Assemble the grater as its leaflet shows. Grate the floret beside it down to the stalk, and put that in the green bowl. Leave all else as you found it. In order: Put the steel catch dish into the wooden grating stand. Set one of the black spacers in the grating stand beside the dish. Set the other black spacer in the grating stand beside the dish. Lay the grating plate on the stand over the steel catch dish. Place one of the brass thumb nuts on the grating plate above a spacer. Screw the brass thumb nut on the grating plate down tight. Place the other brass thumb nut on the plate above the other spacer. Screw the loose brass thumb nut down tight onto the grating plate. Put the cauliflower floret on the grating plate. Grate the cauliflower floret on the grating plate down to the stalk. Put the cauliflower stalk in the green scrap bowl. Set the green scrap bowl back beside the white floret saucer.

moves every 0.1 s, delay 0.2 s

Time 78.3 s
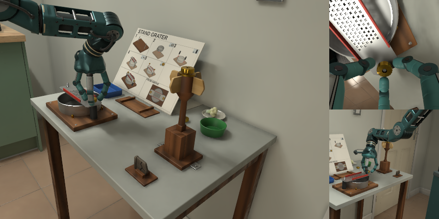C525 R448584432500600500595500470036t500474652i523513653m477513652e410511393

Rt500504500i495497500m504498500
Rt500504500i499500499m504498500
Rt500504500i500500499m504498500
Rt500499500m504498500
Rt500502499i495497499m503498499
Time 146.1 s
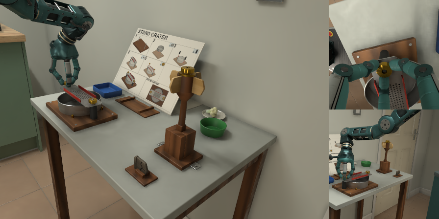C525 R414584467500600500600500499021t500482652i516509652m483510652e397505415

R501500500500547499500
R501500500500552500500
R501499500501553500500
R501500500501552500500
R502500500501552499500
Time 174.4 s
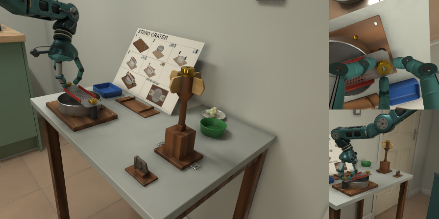C525 R415584467499599511497489599035t500474652i522513653m477513653e390503422

R500500500500444499500
R500500500500444499500
R500500499500445499500
R500500500500456500500
R500500499500471500500
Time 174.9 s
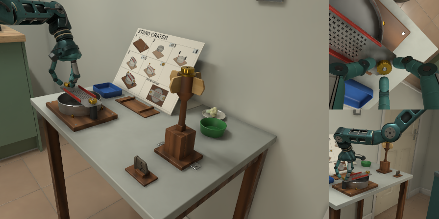C525 R415584467491599506415489551035t500474652i522513653m477513653e382512414

R500500500500485500500
Rt500503500i497498500m503498500
Rt500505500i495497500m505497500
Rt500505500i495497500m505497500
Rt500505500i495497500m505497500
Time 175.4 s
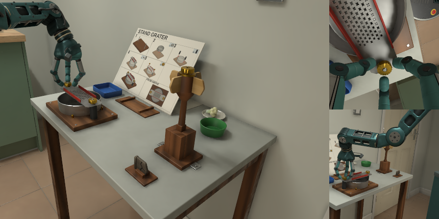C525 R415584467490599502402489516032t500476652i521512653m479512653e380517408

Rt500505500i499499499m505497499
Rt500505500m501499499
Rt500508496i487493494m512493494
Rt500514492i478487488m521488488
R499500500500502500500t500515491i477487486m523487486
R500500500500513500500i478487487
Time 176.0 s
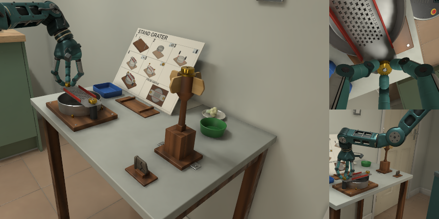C525 R415584467489599502402489517021t500482652i517510652m484510653e380517408

R500500500500527500500
R500499500500542500500m521488487
R499499500500551500500
R500499500500556500500t500517491i475486485m524487485
R500499500500557500500t500519490i473485483m526485483
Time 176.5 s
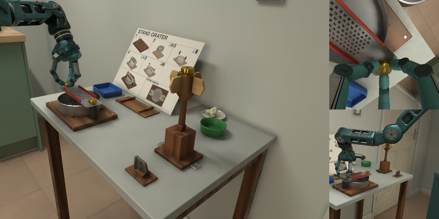C525 R415584467491599506418489556020t500482652i517510652m484509652e381514412

R500499501500557500500t500521488i471483480m529484480
R500499501500557500500
R500499501500557501500m528484480
R500499501500557501500m528485481
R501499501500557501500
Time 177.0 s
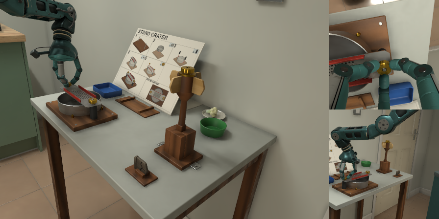C525 R415584467501599511503489599020t500482651i517510652m485509652e388504421

R501499501500557500500
R501499501501557500500
R501499501501557500500
R502499501501558500500
R502499501501558500500
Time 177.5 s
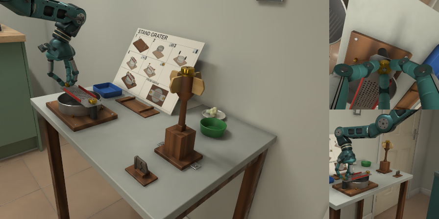C525 R414584467509599505585489552020t500482652i517510652m485509652e393503420

R502500501501558500500
R502500501501557500500
R502499501501557500500
R502499501502557499500
R502500501501558499500
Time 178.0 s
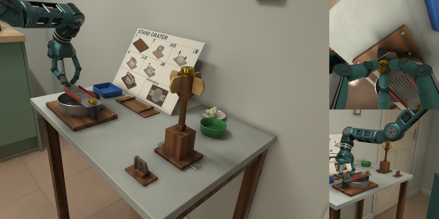C525 R414584467509599493585489448019t500481652i516509652m486508652e390514407

R502502500501558499500
R503503500501558499500
R503503500501556499500
R502504500501545499500
R502504500500531499500
